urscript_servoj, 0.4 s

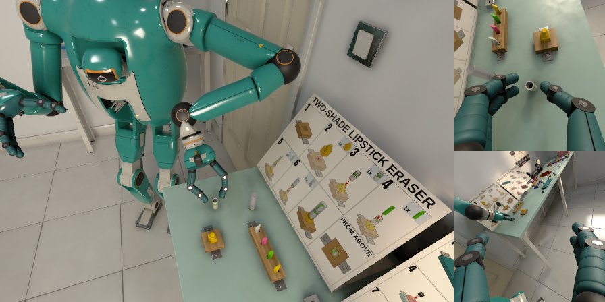R joints 21 13 3 132 69 -84 84, 391 -47 214, 33 89 -32, 80 -44 -41, 126, tips 0 -75 146, 12 74 147, -12 74 147. L joints 37 82 -57 135 -157 88 0, 379 405 52, 47 44 -77, 38 -88 -28, 32, tips 0 25 145, 12 -25 146, -12 -24 146. Torso joints 470. Base. Camera 794 500 615, -73 -11 -68, -18 98 4
servoj([0.3687, 0.2207, 0.0461, 2.3090, 1.1987, -1.4581, 1.4745]) # right
rq_move(0) # right
set_thumb([0.000, -0.075, 0.146]) # right
set_index([0.012, 0.074, 0.147]) # right
set_middle([-0.012, 0.074, 0.147]) # right
servoj([0.6423, 1.4278, -0.9912, 2.3562, -2.7318, 1.5346, -0.0053]) # left
rq_move(189) # left
set_thumb([0.000, 0.025, 0.145]) # left
set_index([0.012, -0.025, 0.146]) # left
set_middle([-0.012, -0.024, 0.146]) # left
set_torso([0.470])
set_base([0.000, 0.000, 0.0000])

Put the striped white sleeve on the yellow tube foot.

servoj([0.6252, 1.3953, -1.0093, 2.2939, -2.7717, 1.4959, -0.0126]) # left
rq_move(201) # left
set_thumb([0.000, 0.022, 0.145]) # left
set_index([0.012, -0.022, 0.146]) # left
set_middle([-0.012, -0.021, 0.146]) # left
